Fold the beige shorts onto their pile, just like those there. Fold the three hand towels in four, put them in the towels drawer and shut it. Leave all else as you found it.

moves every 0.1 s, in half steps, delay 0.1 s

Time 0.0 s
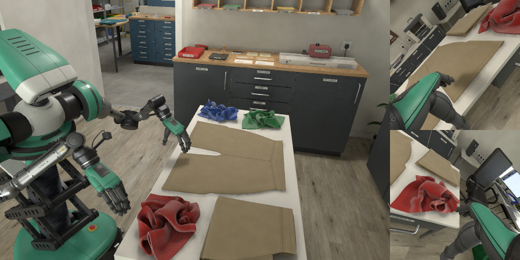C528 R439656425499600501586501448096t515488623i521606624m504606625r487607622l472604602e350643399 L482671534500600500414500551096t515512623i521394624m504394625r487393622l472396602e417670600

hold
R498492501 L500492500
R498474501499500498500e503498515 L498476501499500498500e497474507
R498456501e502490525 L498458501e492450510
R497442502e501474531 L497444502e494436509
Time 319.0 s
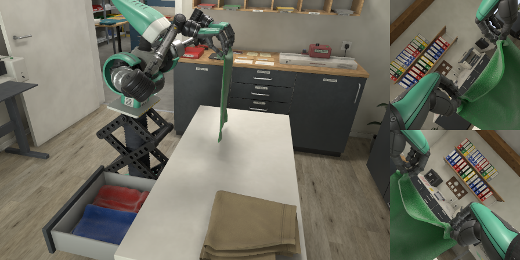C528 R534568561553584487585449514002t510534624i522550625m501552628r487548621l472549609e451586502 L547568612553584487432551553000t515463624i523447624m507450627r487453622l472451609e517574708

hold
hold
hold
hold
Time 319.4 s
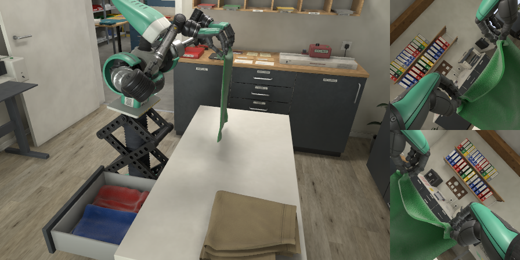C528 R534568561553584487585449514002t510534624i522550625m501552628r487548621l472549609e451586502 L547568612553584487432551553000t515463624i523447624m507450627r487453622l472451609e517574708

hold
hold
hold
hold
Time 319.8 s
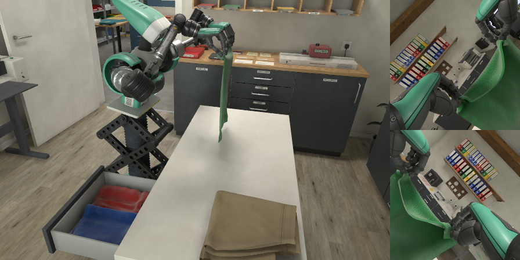C528 R534568561553584487585449514002t510534624i522550625m501552628r487548621l472549609e451586502 L547568612553584487432551553000t515463624i523447624m507450627r487453622l472451609e517574708

hold
hold
hold
hold
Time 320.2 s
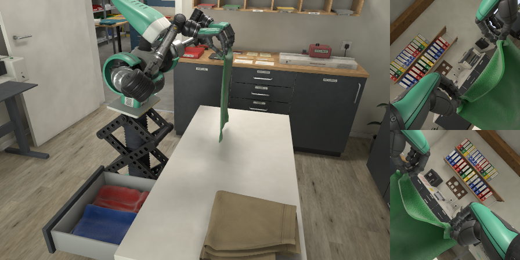C528 R534568561553584487585449514002t510534624i522550625m501552628r487548621l472549609e451586502 L547568612553584487432551553000t515463624i523447624m507450627r487453622l472451609e517574708

hold
R497500499 L496500500
R493504500 L490502499
R487508499 L483504499499500503500
R482512497 L478508500
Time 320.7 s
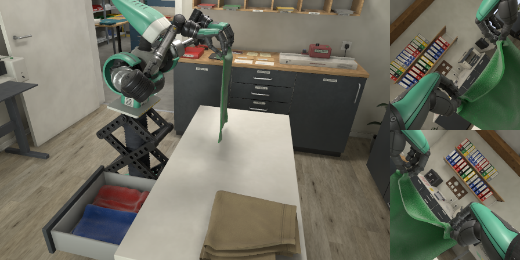C528 R532569561553584487585449514002t510534624i522550625m501552628r487548621l472549609e450587501 L545569611552584487432551552000t515463624i523447624m507450627r487453622l472451609e517574708

R476518496 L476512499
R476524496501502502500 L477518498501500502500
R482530497 L486526497
R488536496499500503500 L498534497e497506507
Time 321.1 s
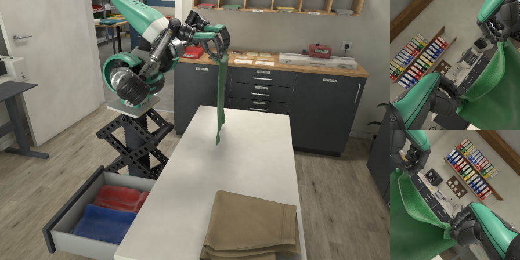C528 R528574560552584487585449513002t510534624i522550625m501552628r487548621l472549609e446589499 L541573611552585487431550553000t515463624i523447624m507450627r487453622l472451609e517574708

R501544497e480516491 L511538495
R512548497501500502500 L525538494
R523542495 L533532493
R530538491 L540530491
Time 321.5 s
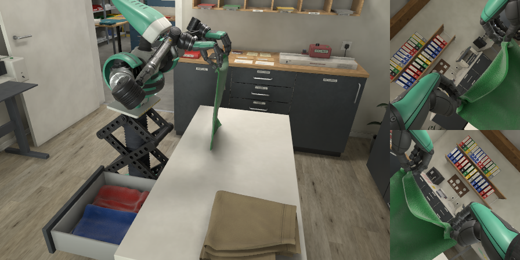C528 R530584559551585487586450513002t510534624i522550625m501552628r487548621l472549609e443593497 L545581610552585487431550553000t515463624i523447624m507450627r487453622l472451609e517577710

R538530490 L545524488
R545526488 L548522486
R547524489 L549520488
R551520486 L550520489
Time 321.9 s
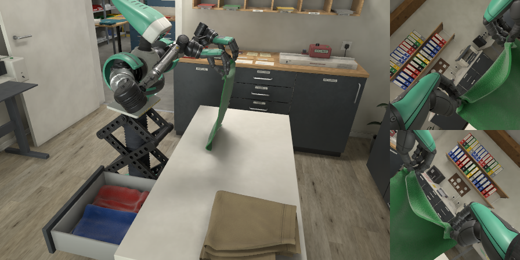C528 R539590556551585487586450513002t510534624i522550625m501552628r487548621l472549609e445597498 L555586607551585487431550553000t515463624i523447624m507450627r487453622l472451609e519581708

R552520488 L547520489
R549522488 L545522488
R547524489 L545522488
R546524487 L545522488
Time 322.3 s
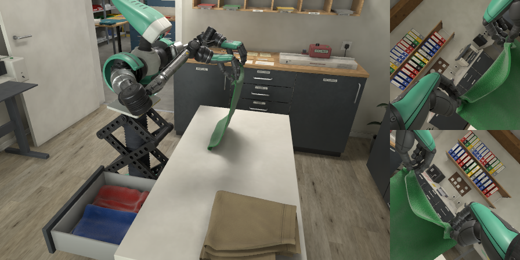C528 R550595554551585487586451513002t510534624i522550625m501552628r487548621l472549609e450600500 L566591604551585488431549553000t515463624i523447624m507450627r487453622l472451609e521584706

R546522490e516506506 L545522488498500501500e506506491
R545524488 L546524490
R545524488 L543522489
R545524488 L543524489
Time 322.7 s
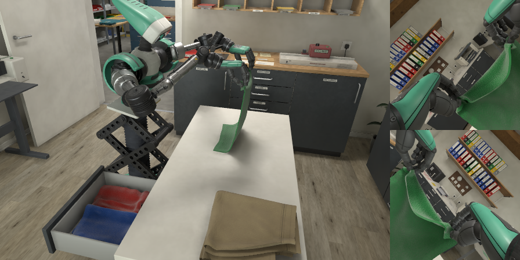C528 R560600551551585487586451513002t510534624i522550625m501552628r487548621l472549609e454602502 L576596602551585487431549553000t515463624i523447624m507450627r487453622l472451609e523586704

R545524488 L543524489
R543526489 L540526488
R543528489 L540528488
R543532489 L540530491
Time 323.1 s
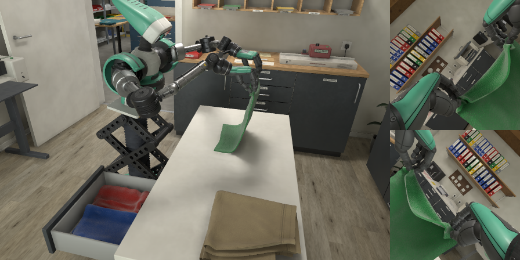C528 R569606549551585487586451513002t510534624i522550625m501552628r487548621l472549609e458605504 L585602600551585487431549553000t515463624i523447624m507450627r487453622l472451609e525589701

R541532490 L540532491
R540532491 L538534490e505508490
R538534492 L537534491
R537536491 L534534490
